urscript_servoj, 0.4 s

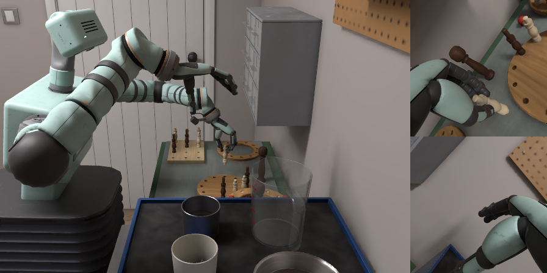R joints 92 92 -34 124 104 -88 77, 496 -235 444, 42 8 -90, 89 17 43, 81, tips 13 -10 103, 18 89 104, 3 90 105. L joints 61 63 -43 115 78 -89 74, 549 196 124, -1 1 -100, -98 22 1, 9, tips 13 -28 104, 20 -50 105, 5 -49 105. Torso joints 178. Base. Camera 484 -1071 710, -1 92 -39, 100 1 0
servoj([1.6047, 1.6101, -0.5858, 2.1563, 1.8114, -1.5336, 1.3373]) # right
rq_move(0) # right
set_thumb([0.013, -0.010, 0.103]) # right
set_index([0.018, 0.089, 0.104]) # right
set_middle([0.003, 0.090, 0.105]) # right
servoj([1.0562, 1.0987, -0.7467, 2.0063, 1.3602, -1.5465, 1.2942]) # left
rq_move(227) # left
set_thumb([0.013, -0.028, 0.104]) # left
set_index([0.020, -0.050, 0.105]) # left
set_middle([0.005, -0.049, 0.105]) # left
set_torso([0.178])
set_base([0.000, 0.000, 0.0000])

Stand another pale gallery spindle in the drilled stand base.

servoj([1.6041, 1.6117, -0.5846, 2.1573, 1.8126, -1.5317, 1.3371]) # right
servoj([1.2142, 0.8385, -0.8365, 1.7356, 1.2849, -1.5969, 1.3173]) # left
rq_move(255) # left
set_thumb([0.013, -0.037, 0.101]) # left
set_index([0.019, -0.045, 0.103]) # left
set_middle([0.005, -0.045, 0.103]) # left
set_base([0.000, 0.000, 0.0001])
